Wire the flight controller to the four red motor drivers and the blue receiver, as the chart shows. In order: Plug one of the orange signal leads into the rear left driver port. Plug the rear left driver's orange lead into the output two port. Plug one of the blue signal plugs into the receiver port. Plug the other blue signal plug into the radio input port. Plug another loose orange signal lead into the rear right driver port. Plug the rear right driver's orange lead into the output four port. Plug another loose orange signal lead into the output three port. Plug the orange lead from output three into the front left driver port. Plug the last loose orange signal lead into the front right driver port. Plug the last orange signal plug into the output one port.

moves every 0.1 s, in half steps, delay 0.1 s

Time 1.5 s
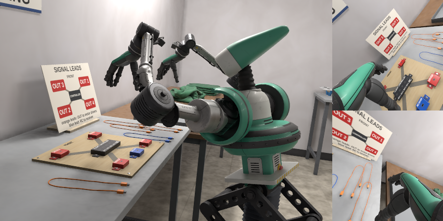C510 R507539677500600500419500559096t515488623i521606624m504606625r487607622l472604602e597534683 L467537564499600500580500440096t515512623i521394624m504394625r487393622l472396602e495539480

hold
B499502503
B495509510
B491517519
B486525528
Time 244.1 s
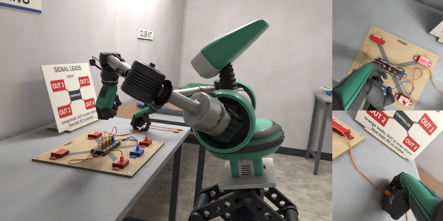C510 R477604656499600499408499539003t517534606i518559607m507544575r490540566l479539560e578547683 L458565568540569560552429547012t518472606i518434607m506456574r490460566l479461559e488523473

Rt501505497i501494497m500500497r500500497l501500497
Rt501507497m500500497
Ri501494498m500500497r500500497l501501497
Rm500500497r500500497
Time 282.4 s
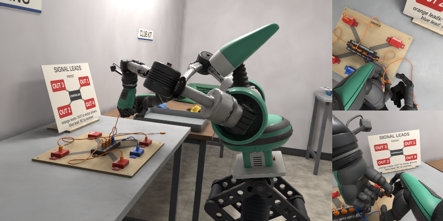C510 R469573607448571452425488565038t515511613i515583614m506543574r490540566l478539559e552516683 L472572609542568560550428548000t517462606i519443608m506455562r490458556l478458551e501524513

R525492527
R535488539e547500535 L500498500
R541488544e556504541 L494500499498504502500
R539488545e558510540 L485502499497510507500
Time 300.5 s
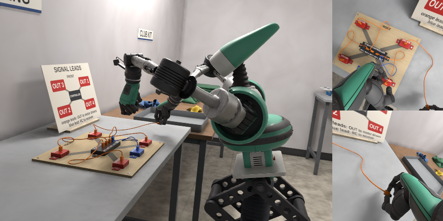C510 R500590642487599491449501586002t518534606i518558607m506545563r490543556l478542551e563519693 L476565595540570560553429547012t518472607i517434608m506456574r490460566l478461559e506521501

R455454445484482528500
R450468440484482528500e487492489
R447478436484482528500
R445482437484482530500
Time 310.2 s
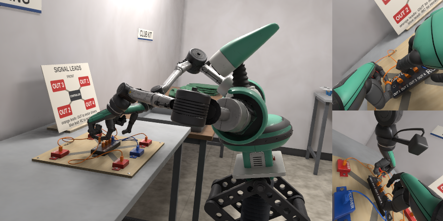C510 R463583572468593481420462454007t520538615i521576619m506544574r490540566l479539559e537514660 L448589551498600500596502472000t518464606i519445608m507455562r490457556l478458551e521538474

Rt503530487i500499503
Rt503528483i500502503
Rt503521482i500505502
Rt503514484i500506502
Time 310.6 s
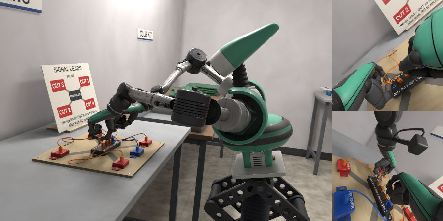C510 R463583572468593481420462454000t524572602i520575623m506545573r490540566l479539559e537514660 L448589551498600500596502472000t518464606i519445608m507455562r490457556l478458551e521538474

Ri500505502m500498501
Ri500503502
Ri500503501
Ri500503501
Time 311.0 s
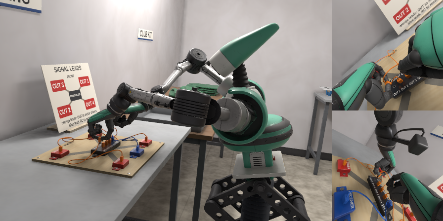C510 R463583572468593481420462454000t525579595i521586625m506544574r490540566l479539559e537514660 L448589551498600500596502472000t518464606i519445608m507455562r490457556l478458551e521538474

Ri500502501 L502504498
Ri500502501 L503508497500500502500
Ri500502501 L505512497
Ri500502501 L503514497
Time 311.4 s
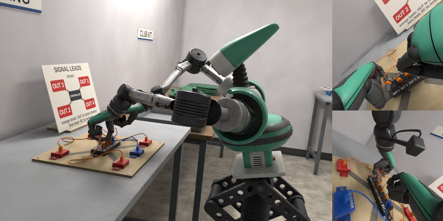C510 R463583572468593481420462454000t526580593i521593626m506543574r490540566l479539559e537514660 L448590551497600500596503472000t518464606i519445608m507455562r490457556l478458551e522539473

Ri500502501 L500514500
R500500500i500503500 L498512500
R501502494i500504500 L498506500
R503506485i500505499e488514494 L498504500
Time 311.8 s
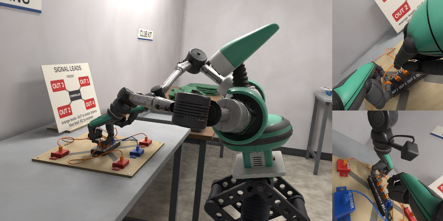C510 R463584572468593481420462454000t526581592i521599626m506543574r490540566l479539559e537514660 L448593551497600500596503472000t518464606i519445608m507455562r490457556l478458551e522540473

R505508474i500504499e483526498 L498504500
R503512469i500502499e480524486 L500506500t503477484i505523483
R503516469e482522484 L500508500
R502514471e485514479 L502506500
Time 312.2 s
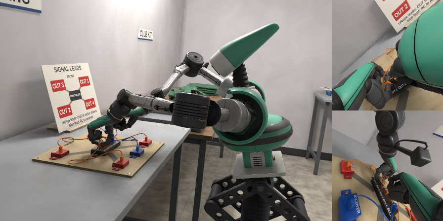C510 R464586566468593481420463454000t526580592i521606624m506543574r490540566l479539559e534518658 L448594551497600500596503472000t518464607i519445609m507455562r490457556l478458551e521540473

R501520479e487518487 L502508500
R497520486 L502508500
R498520490500498500500
R497512495 L502508500
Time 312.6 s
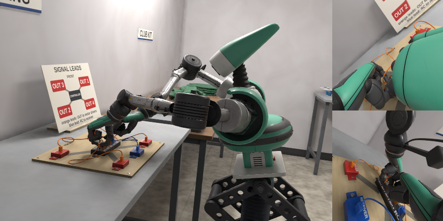C510 R464590562468593481420463454000t526580593i520605624m506543574r490540566l479539559e531521654 L448594551497600500596503472000t517464607i519445609m507455562r490457556l478458551e521540473

hold
R500502498
hold
hold
hold
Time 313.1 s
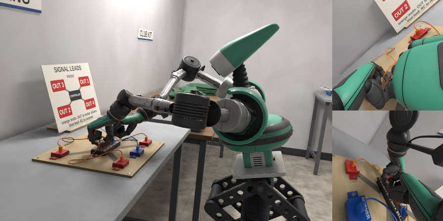C510 R463591562468593481420462453000t526580593i520605624m506543574r490540566l479539559e530523654 L447594551497600500596503472000t517464607i519445609m507455562r490457556l478458551e521540473

R496500499
R491500496502502500500
R486502493
R486504491
R490508492
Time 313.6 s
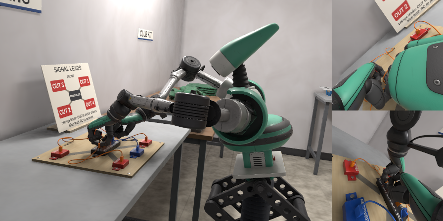C510 R462592561468593482420463454000t526580593i520605624m506543574r490540566l479539559e530523652 L448594551497600500596503472000t517464607i519445609m507455562r490457556l478458551e521540473

R497514495
R500518498
R502524498500500500500i501500500
R503528497i502498501 Lt504476483i506524481
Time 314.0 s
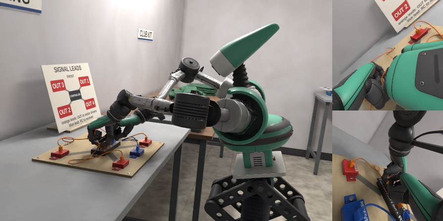C510 R460593560467593481420462454000t526580592i520607624m506543574r490540566l479539559e529525651 L448594551496600500596503472000t517464607i519445609m507455562r490457556l478458551e521540473

R503530497i503497501e493524504
R503530497i504494503e490530502
R502530498i505489505e494520499
Ri504488505e495512495
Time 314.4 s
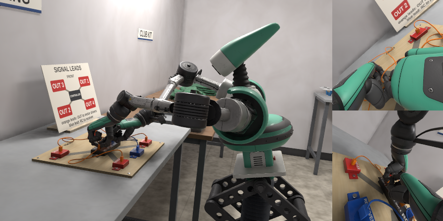C510 R461596559465592480420460455000t526582591i521612622m506543574r490540566l479539559e527530653 L448595551497600500596503472000t517463607i518445610m507455562r490457556l478458551e521540473

Ri504486505
hold
hold
hold
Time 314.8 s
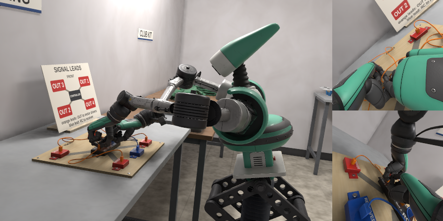C510 R461596560464591480421458455000t526583589i522612621m506543574r490540566l479539559e527532654 L448595551497600500596503472000t517463607i518445610m507455562r490457556l478458551e521540473

R503524497
R503526495
R503528495
R503530495
hold
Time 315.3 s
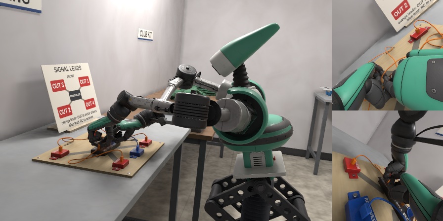C510 R461597560463591479421458456000t526583589i522613621m506543574r490540566l479539559e527533654 L448595551497600500596503472000t517463607i518445610m507455562r490457556l478458551e521540473

hold
hold
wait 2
R503528497 L502500502
R504528501 L503500503
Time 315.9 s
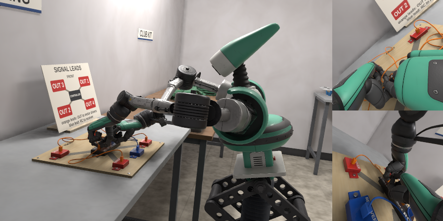C510 R461597560463590479421457456000t526583588i522614621m506543574r490540566l479539559e527534654 L448595551497600500596503472000t517463607i518445610m507455562r490457556l478458551e521540473

R504530501
R504530501 L503500505
hold
hold
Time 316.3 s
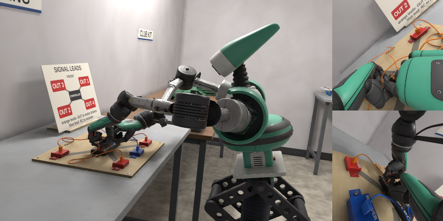C510 R461598560463590479421457456000t526583588i522616620m506543574r490540566l479539559e527534655 L448595551497600500596503472000t517463607i518445610m507455562r490457556l478458551e521540473

hold
hold
L501498504
hold
hold
L498502498500500500500
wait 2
L498502500
